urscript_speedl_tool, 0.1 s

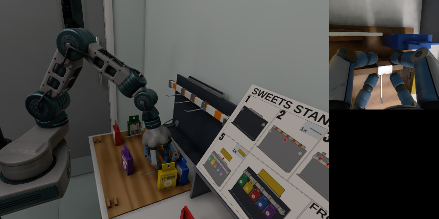R 33 497 554, 31 93 -19, -33 -9 -94, 40, tips 0 -29 157, 30 0 158, 0 29 157, -29 0 157. Base. Camera 1400, 3 43 90, 100 -7 0

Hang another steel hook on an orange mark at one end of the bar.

speedl(in_tool([0.002, -0.002, 0.007, 0.00, 0.00, 0.00]), a=5)
rq_move(195)
set_thumb([0.000, 0.026, 0.000])
set_index([-0.021, 0.000, 0.005])
set_middle([0.000, -0.026, -0.001])
set_ring([0.026, 0.000, 0.000])
set_base([0.000, 0.000, 0.00])
